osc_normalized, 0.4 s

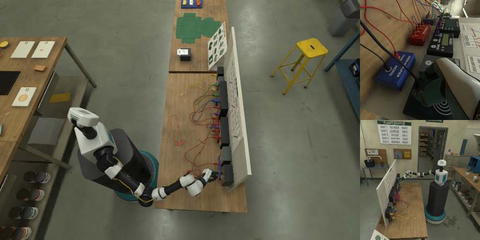R 602 -536 202, 66 -38 -65, 50 87 0, 5, tips 16 32 124, 16 58 125, 7 46 62, -10 44 55, -22 42 50. Base. Camera 326 -703 1562, 17 44 -88, 89 -45 -5

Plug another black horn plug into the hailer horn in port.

[0.031, -0.017, 0.011, -0.011, -0.004, 0.028, 1.00, 0.000, 0.000, 0.000, 0.000, 0.000, 0.000, 0.000, 0.000, 0.000, 0.000, 0.000, 0.000, 0.000, 0.000, 0.000, 0.000, 0.000, 0.000]
